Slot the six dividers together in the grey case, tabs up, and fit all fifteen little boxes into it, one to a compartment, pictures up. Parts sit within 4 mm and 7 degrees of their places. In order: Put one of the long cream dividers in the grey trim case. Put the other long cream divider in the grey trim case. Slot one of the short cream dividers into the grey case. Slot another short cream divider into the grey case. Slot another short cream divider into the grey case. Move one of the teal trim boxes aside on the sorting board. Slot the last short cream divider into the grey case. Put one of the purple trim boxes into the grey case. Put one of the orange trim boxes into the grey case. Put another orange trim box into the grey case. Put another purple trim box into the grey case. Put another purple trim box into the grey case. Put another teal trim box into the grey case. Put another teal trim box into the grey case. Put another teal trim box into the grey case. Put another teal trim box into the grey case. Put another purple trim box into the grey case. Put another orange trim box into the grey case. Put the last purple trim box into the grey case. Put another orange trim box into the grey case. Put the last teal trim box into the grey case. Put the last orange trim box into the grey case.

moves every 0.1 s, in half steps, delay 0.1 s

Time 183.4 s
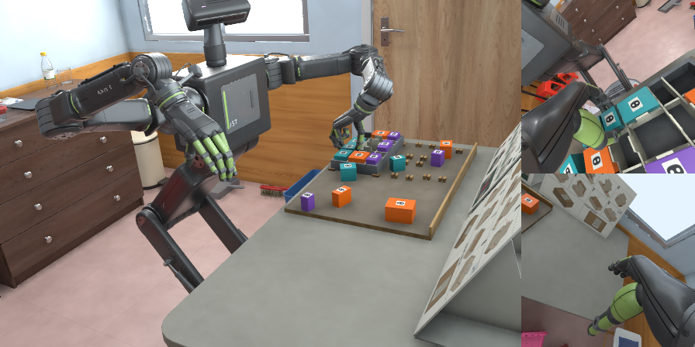C524 R466605489500600501580501440096t515488623i521606624m504606625r487607622l472604602e380583528 L557652616504600499586496448036t515479624i524428625m507428625r490457556l478458551e579601673

L500476503t500503500i500496500m500496500
L498462490500494500500t500500499i500498500m500498500
L493460469500486500500t500505500i500495500m500495500r500501501l500501501
L489468438500476503500t500507500i500493500m500493500r500501502l501503503e498478455
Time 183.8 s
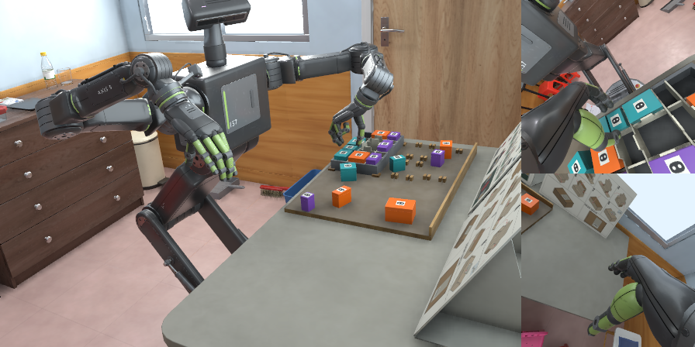C524 R466605489500600501580501440096t515488623i521606624m504606625r487607622l472604602e380583528 L557646614504600499587496451041t515481624i524425625m507425625r490457556l478458551e579599673

L482480405499462504500r500502506l500501504
L478494391500456503500t500505500r500501504l501502504
L479506396500458503500r500502504l500501505
L484512420499466501500r500502503
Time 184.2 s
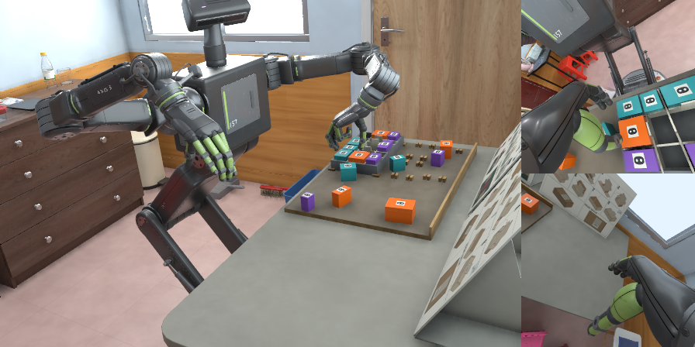C524 R466605488500600501580501440096t515488623i521606624m504606625r487607622l472604602e380583528 L553643594502600500597498477055t515488624i524418625m507418625r490459561l478461555e578597659

L491518454499478501500r500501503l500500503e494508471
L495516482497490500500l501500502e498506487
L498508496r500500502e498500496
Re500500503 Lr500500502
